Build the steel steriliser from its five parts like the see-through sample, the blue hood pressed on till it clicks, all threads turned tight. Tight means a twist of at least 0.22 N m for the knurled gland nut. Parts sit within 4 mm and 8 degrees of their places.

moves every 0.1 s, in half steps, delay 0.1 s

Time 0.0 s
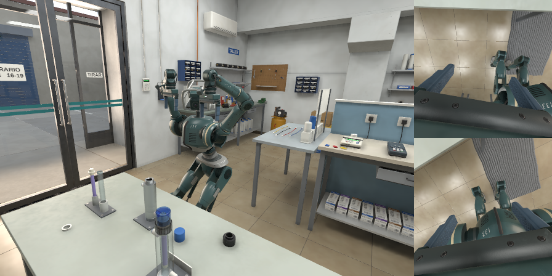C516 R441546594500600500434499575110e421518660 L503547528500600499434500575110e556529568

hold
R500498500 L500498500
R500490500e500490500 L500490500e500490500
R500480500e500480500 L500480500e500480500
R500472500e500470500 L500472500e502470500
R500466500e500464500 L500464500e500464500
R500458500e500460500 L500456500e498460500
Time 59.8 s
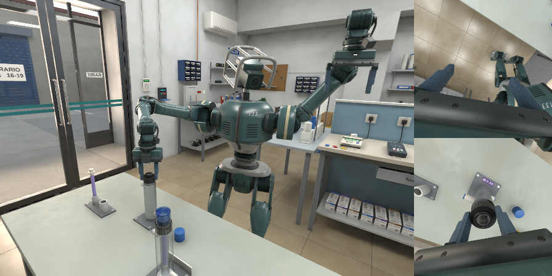C516 R443598450500600500600500498046e422531521 L618505435500600499407500537110e648487493

R502498498500610500500
R500498498500608500500e504490498
R500498498500610500500
R500498498500610500500
R500498498498608500500
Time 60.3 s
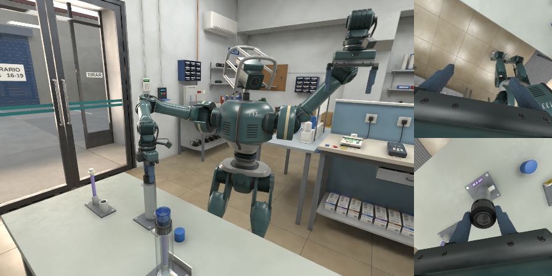C516 R443598450500600500548500412046e423529521 L618506435500600499407500537110e648487493

R500498498500610500500e504486498
R500498498500610500500
R500498498500608500500
R500498498500608500500
R500498500500608500500e504486502
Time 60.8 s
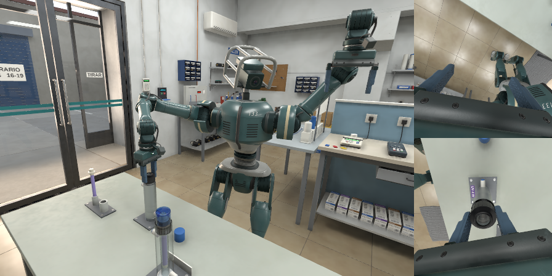C516 R443598450501600500449500414046e424527520 L618506435500600499407500537110e648487493

R500498500500584500500
R500498500500540500500
hold
hold
R500498500500500500511
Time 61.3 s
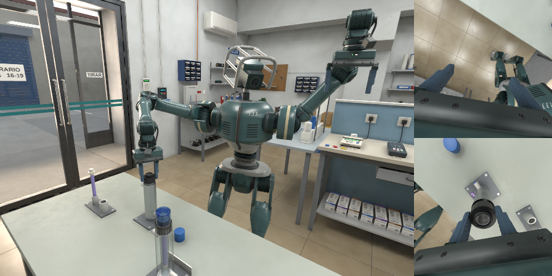C516 R443598450501600500414501448046e424525520 L618505434500600499407500537110e648487493

hold
hold
hold
R500500500500492500500
R500500500500458500500
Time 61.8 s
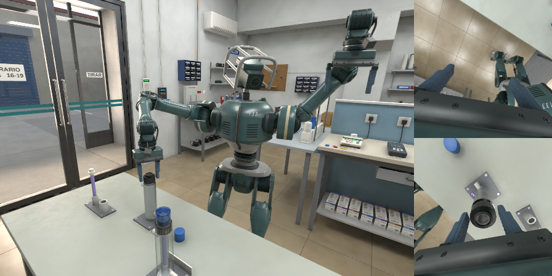C516 R443598450501600500414500448057e424525520 L618505435500600499407500537110e648487493

R500500500500422500500
R500502502500406500500
R500502500500404500500e498504502
R500500500500402500500
R500498500500402500500
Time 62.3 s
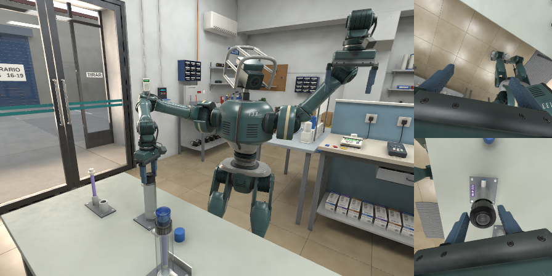C516 R443598450501600500475500403057e424527520 L618505435500600499407500537110e648487493

R498500500500402500500
R500502500500402500500
R502500500498402500500e498504502
R500500500498402500500
R500500500500402500500
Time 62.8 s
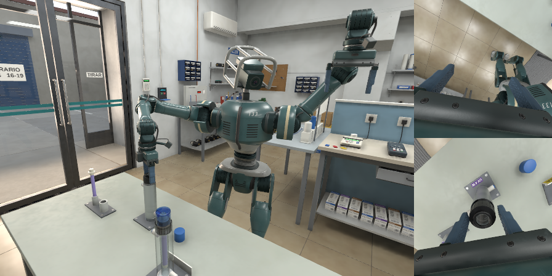C516 R443598450501600499563499423057e423529520 L618506434500600499407500537110e648487493

R500500500500402500500
R500500500500402500500e498504502
R500500500500404500500
R500500500500402500500
R500500500500408500500
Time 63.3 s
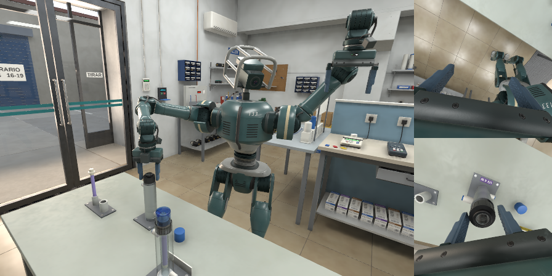C516 R443598450501600500600499506057e422531521 L618505435500600499407500537110e648487493

R500500500500444500500
hold
hold
R500500500498500500478
hold
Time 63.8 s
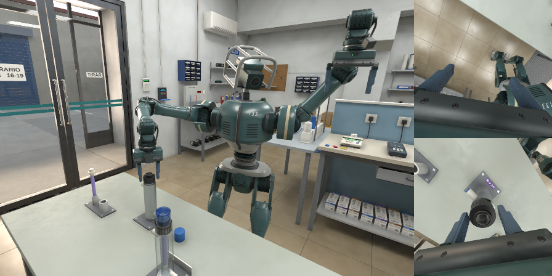C516 R443598450500600500592500539057e422533521 L618506435500600499407500537110e648487493

hold
hold
R500500500502508500500e502492500
R500500500502542500500e504490496
R500500500500578500500
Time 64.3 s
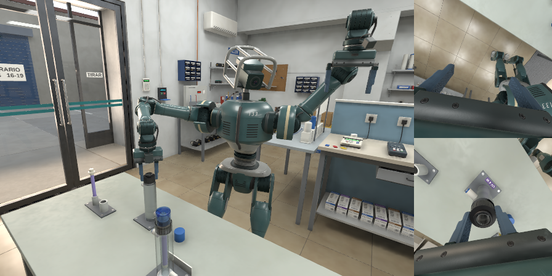C516 R443598450500600499595500533046e422532521 L618506435500600499407500537110e648487493

R500500500500592500500
R502500500500594500500
R502500500500596500500e504490496
R502500500500594500500
R502500500500580500500
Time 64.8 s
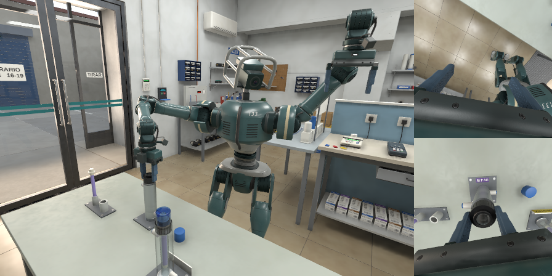C516 R443598450500600500585500448046e423530521 L618505435500600499407500537110e648487493

R502500500500562500500
R502500500500556500500
R502500500500554500500
R502500500500554500500e502490502
R502500500500556498500
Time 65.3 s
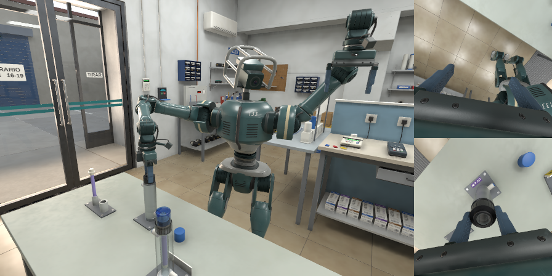C516 R443598450500600500542500409046e423530520 L618505435500600499407500537110e648487493

R500500498500556500500
R500500498500552500500
R500500498500536500500
R502500498500518500500
hold
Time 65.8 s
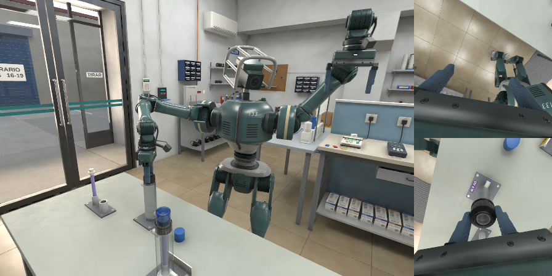C516 R443598450500600500504500400047e423528520 L618505435500600499407500537110e648487493

hold
R500500498500502500514
hold
hold
hold
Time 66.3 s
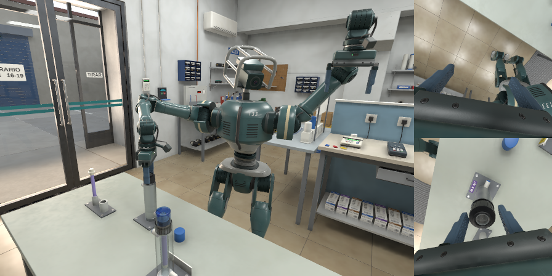C516 R443598449500600500503500400060e423528520 L618506434500600499407500537110e648487493

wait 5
R500502502
hold
hold
hold
R500480500
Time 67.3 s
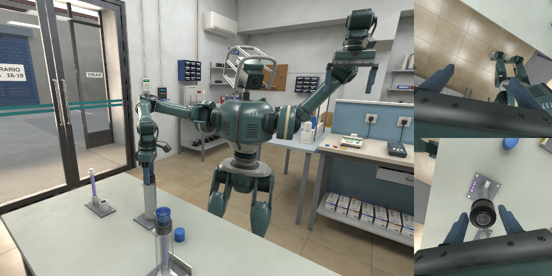C516 R443598450500600500503500400060e423528520 L618505435500600499407500537110e648487493

R496458500500500500476
R486438503
R473432509
R442450519e493490535
R410478528e488502543
